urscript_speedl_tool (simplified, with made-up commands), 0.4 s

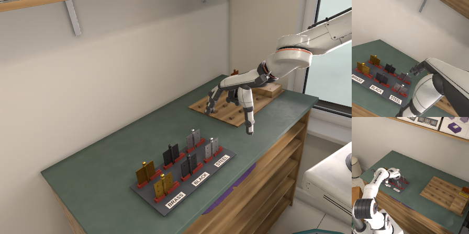R 129 456 721, -18 98 0, -68 -12 72, 136, tips 22 -16 175, 34 149 177, 9 150 178, -14 57 93, -30 55 85. Base. Camera 671, -6 51 86, 99 11 0

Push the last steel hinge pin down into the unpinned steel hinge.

speedl(in_tool([0.000, -0.003, -0.002, 0.00, 0.00, 0.00]), a=5)
rq_move(0)
set_thumb([0.000, 0.000, 0.000])
set_index([0.000, 0.000, 0.000])
set_middle([0.000, 0.000, 0.000])
set_ring([0.000, 0.000, 0.000])
set_little([0.000, 0.000, 0.000])
set_base([0.000, 0.000, 0.000])
